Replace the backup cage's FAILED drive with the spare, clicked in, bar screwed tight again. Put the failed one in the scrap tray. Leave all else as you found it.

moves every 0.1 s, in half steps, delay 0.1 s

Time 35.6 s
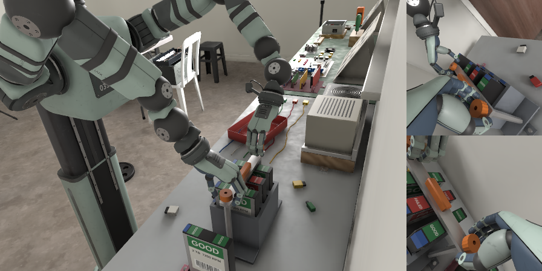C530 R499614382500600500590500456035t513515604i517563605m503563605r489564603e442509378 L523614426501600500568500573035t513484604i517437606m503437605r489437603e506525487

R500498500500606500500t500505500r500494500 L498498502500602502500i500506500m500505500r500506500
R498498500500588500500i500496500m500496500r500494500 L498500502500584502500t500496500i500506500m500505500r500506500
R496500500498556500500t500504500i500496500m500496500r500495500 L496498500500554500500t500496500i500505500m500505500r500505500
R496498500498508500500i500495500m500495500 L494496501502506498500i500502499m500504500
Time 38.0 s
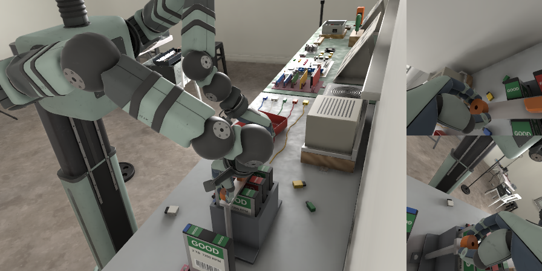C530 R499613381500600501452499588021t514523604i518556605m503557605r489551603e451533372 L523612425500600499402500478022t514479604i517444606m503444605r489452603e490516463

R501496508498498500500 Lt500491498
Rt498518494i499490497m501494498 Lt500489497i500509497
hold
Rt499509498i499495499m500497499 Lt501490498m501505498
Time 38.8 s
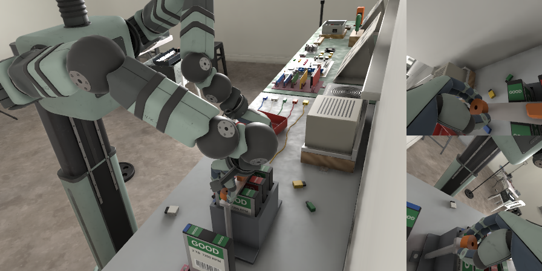C530 R499613381500600500459500591024t515520604i519557605m503557606r489551603e449531370 L523612425500600500401500486022t513479604i518445606m503444605r489452603e492515466

R497502506498598502500t499499500i500502500r500503500 L492500503500598500500t501488497
R496500504498602500500t499496500i500505500m500505500r500506500e445458456 L493498505498602500500t501489498i499509498
R498500504500598500500t499496500i499505500r500509500 L494498505498598502500t501487497i499511497
R498500504500598500500t499496500r500510500 L494498505498598502500t502485496i499513497m500507498e530506589
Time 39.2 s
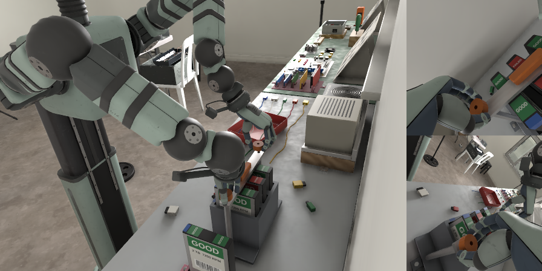C530 R499614381500600500521500598029t514518605i519559605m503560606r489554603e441523363 L523612426500600500411500547022t513478604i518444606m503443605r489452603e498511481

R498500502498602500500t499499500 L496498502498602502500t502486496i499512496m500506498
R498498500498606500500 L496498502498608500500t502488497i499511497
R500498500498608500500m501500500 L498498504498610500500t501489497i499510497m501504499
R500498500498606500500 L500498504498608500500t501490498i500509498
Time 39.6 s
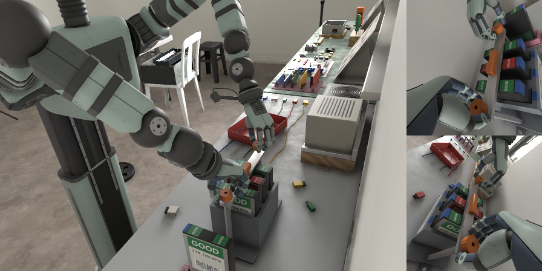C530 R499614382499600501589501546035t513515605i518563605m503563606r489564603e430514360 L522612426500600500479500598021t513479604i518445606m503444605r489452603e504515498

R500498500498600500500 L500500502500602500500i500508498
R500498500498596498500 L500500502500598500500
R500500500498594500500 L498500502500594500500m500504499
R500498500498596500500t500501500i500499500m500499500r500498500e564502581 L498500502500594500500t502491498i499507498m500503499
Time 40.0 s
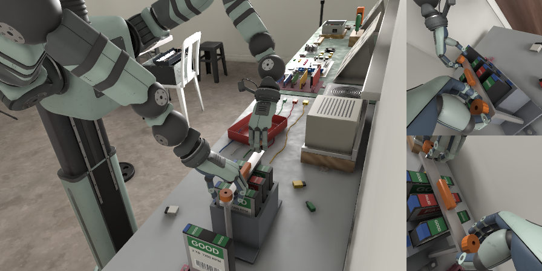C530 R499614382499600500596501472035t513515605i518563605m504563606r489564603e439509373 L523612426500600500554500584022t513479605i518445606m504444605r489452603e506521490

R500498498498600500500t500505500i500495500m500495500r500495500 L498500502500598500500t501492498i499506498
R500500498498604500500m500494500r500494499 L498500502500602500500
R498498500498586500500t500505500i500494500m500494500r500494499 L498498500500584500500
R496498502498556500500t500505500i500495500m500495500r500495500 L498498500500554500500t500490498i499507498
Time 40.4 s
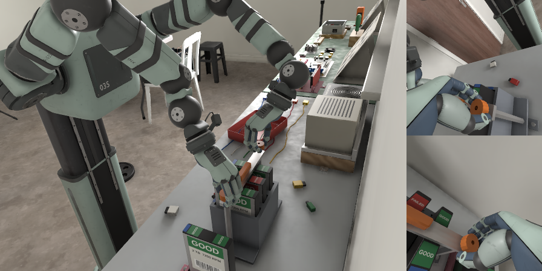C530 R500614382500600500552500415027t513519605i518559606m504559606r489559602e451513389 L523613426500600500597500525022t514479605i518445606m503444605r489452603e505531475

R496500502500508500500t500504500i500499500m500499499 L496498500500504500500t501487497i499509498m500504499
R496498502502458500500t500509498i500494498m500496498r500495500 L496498502502456500500t501486496i499511497m500505498
R496496502502422500500t502521492i499486495m500492496r500495500 L496496500502422500500t500486496
R496496502502404500500t503529488i499480493m500488496 L494496501500404500500t500487497i500510497
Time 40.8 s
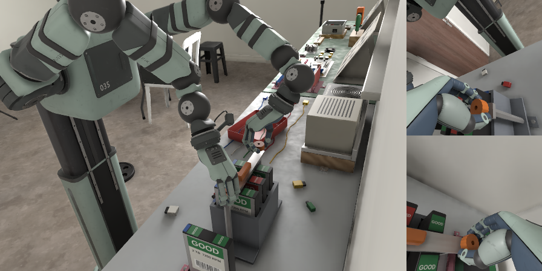C530 R499614382500600500558500419023t514523604i518558606m503558606r489554602e447511385 L523613426500600500594500533021t514479604i517445606m503444605r489452603e505528480

R496496502502400500500t500527488 L496496500500400500500t500488497
R498494504502402498500t497525489i500479493r500499500 L496498500500402500500e503466566
R498494504502402498500t492521492i500481494r500499500 L496498500500402500500
R499492506502398498500t487517493i500483494m502492497 L496498500500402498500
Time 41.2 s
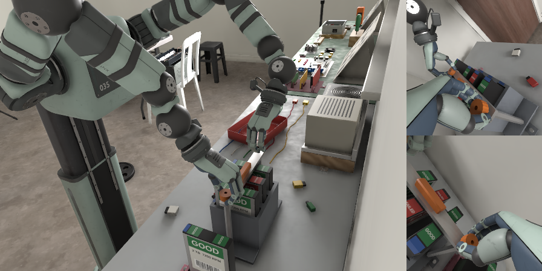C530 R499614381499600500595501470016t523527603i517557605m502555605r489551602e437509370 L523613426500600500554500584021t514479604i518445606m503444605r489452603e506521491

R496494500500394500500t488513496i500490497m502493498 L496498500500398498500
R498498498500392500500t491511496i500494498m502494498 L498498500502394500500
R500500496502392498500t493509497i500498499m501495498r500498499 L500500500502394500500e486478479
R502500496502396498500t495508497i501500500m500496498 L500502500502398500500
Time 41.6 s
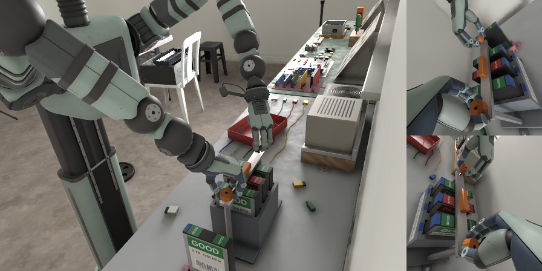C530 R499613382499600500589501546018t513523604i517551604m503557606r489551603e430514360 L522612426500600500479500598021t512479604i518445606m503444605r489452603e503514497

R504500498500400500500t495508498i500501500m500495498 L500502502502400500500t503487497
R504500498500402500500t496511497i500498500m500494498 L500502502502404500500
R504498500500402500500t496517495i499495499m500492497r501498499 L498502502502404500500
R506498501500400500500t496520493i500493498 L498504500502400500500
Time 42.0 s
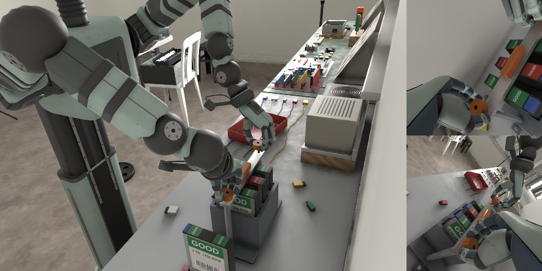C530 R498613382500600500532500595020t514522604i518553604m504557606r489550602e438521362 L523612426500600500417500556021t513478604i518445606m503443605r489452603e498510483

R506500503500396500500t496518494 L500504500502396500500
R507498505500414500500t495516495i500494498 L498502502502414500500
R507498507500444500500i499495498 L498500502500444500500
R505498509500470500500t494514496i499495499 L498502502500470500500
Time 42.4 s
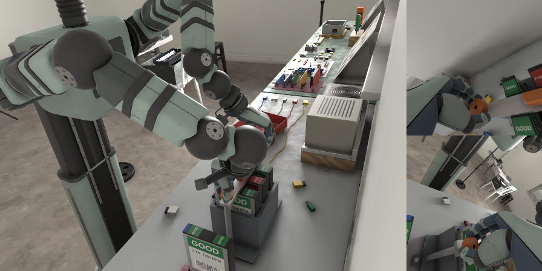C530 R498613380500600500457500590018t515524604i519552605m503557606r490550602e451532372 L523612425500600500401500484021t514478604i518444606m503443605r489452603e489515463

Rt494513496i499495499 L496502502t501489497
Lt501492498i499509498m501504499
Rt493512496i499496499 Lt501491498m501505499
Rt493511497i500497499m501493498 Lt501488497i499511497
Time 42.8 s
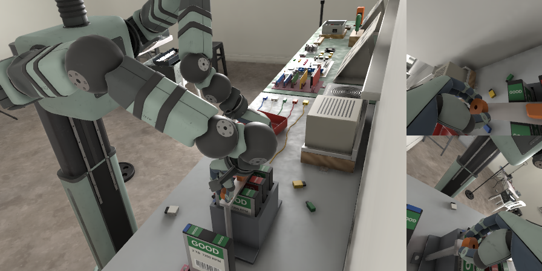C530 R498613380499600500450499586019t515524604i518553605m503557606r490550602e451533372 L523612425501600500403501475022t514478604i518444606m503443605r489452603e488515461

R501498508501500494500
R496498504504500485500t493510497 Lt501489497i499510497
R494500503508500481500i499498499 Lt501490497
R494500503508500479500 L496498500
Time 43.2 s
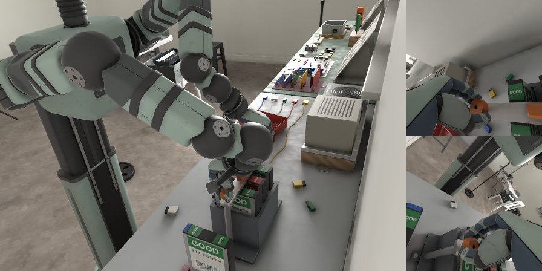C530 R498613380505600502450500586019t513523604i518552605m504557606r490550602e450531371 L523612426501600500403501475021t514478604i518444606m504443606r489452603e488515461

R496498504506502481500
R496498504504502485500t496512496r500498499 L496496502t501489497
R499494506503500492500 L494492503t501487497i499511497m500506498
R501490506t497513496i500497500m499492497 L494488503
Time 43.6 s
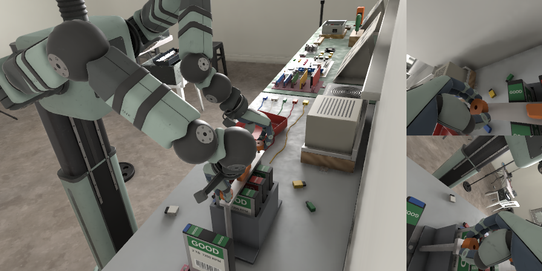C530 R497613380519598508450503587019t512523604i518552604m504557606r490551602e447526369 L523612426500600500403501475022t514478604i518444606m504443606r489452603e488515461

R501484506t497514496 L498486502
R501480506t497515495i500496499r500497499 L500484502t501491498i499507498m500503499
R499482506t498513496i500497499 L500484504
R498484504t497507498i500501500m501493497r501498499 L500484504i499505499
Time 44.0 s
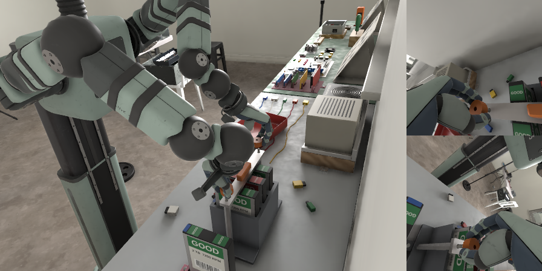C530 R498610380520598509450503586019t511523604i518552605m503557606r489551602e446524369 L522609425500600500403500475021t514479604i518447605m503444606r489452603e487513462

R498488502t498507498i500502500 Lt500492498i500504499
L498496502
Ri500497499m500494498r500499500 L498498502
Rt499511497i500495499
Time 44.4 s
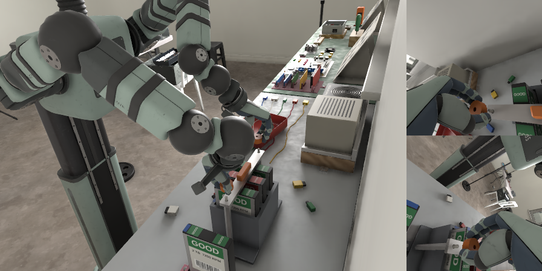C530 R498608380520598508450503587020t511522604i518553605m504557605r490551601e445523369 L522607425500600500403500475021t514479604i518447606m503444606r489452603e487512463

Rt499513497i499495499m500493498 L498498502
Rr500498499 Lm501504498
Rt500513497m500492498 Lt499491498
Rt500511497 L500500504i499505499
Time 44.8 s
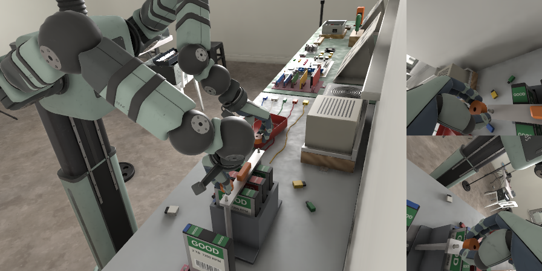C530 R498608380519598508450503587019t511523604i517551604m504557606r489551602e445523369 L522607425500600500403500475021t514479604i518447606m503444606r489452603e487512463

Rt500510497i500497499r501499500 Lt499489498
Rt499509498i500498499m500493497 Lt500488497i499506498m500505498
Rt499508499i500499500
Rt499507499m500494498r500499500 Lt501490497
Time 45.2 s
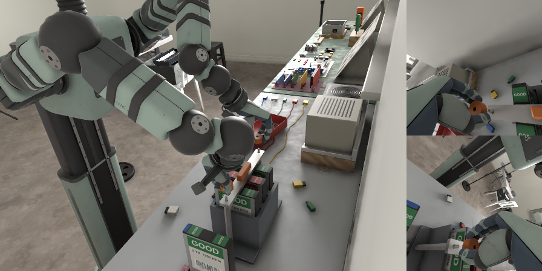C530 R498608380519598508450503587019t512522604i517551604m504557606r490551602e445523369 L523607426500600500403500475021t513478604i517447606m503444605r489452603e487512463

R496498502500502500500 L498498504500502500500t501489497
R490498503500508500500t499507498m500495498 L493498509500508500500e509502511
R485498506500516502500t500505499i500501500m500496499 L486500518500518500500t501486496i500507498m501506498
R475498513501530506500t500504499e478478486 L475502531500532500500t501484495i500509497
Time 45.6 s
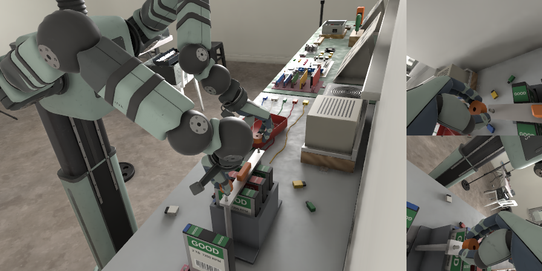C530 R497608380520598508452502588020t512522605i517551605m503557606r489551602e445522369 L522607426500600500402500478020t513479604i517447605m503444605r489452603e488512464

R466498516501544508500 L466504540498546500500
R458498517501552510500r500501500 L463512546498554500500m500507498
R456500517501556510500t499505499i500499500m500495498 L463524546500558502500
R460506517499558508500t499507499i500498500 L467538542500560502500
